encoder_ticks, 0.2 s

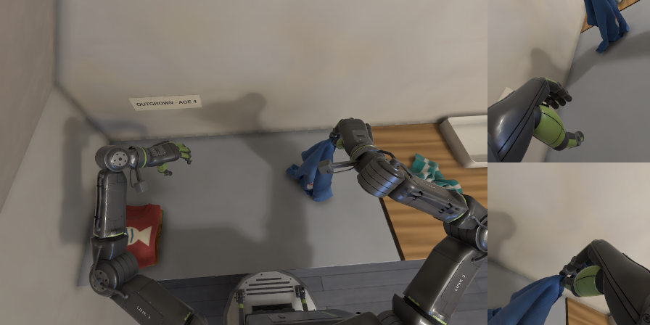R joints 121 37 -79 103 61 -90 66, 536 -138 365, 44 -4 -90, 89 -7 44, 0, tips 15 40 125, 22 52 126, 2 48 125, -12 47 122, -28 49 109. L joints 92 57 -60 67 111 -87 -43, 546 342 217, 8 -13 -99, -52 84 -15, 58, tips 15 -10 124, 21 -83 125, 4 -83 126, -13 -83 121, -28 -86 109. Torso joints 262. Base. Camera 181 147 920, 46 -3 -89, -6 -100 0
3423,2471,1145,3221,2744,1023,2800,0,15,40,125,22,52,126,2,48,125,-12,47,122,-28,49,109,3094,2694,1364,2811,3313,1061,1561,58,15,-10,124,21,-83,125,4,-83,126,-13,-83,121,-28,-86,109,262,0,0,2048

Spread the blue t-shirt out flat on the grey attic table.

3413,2414,1128,3231,2734,979,2878,0,20,76,106,18,30,116,5,40,120,-12,47,121,-28,49,109,3094,2693,1364,2811,3313,1060,1561,58,15,-10,124,20,-83,125,4,-83,125,-13,-83,122,-28,-86,109,262,0,0,2048
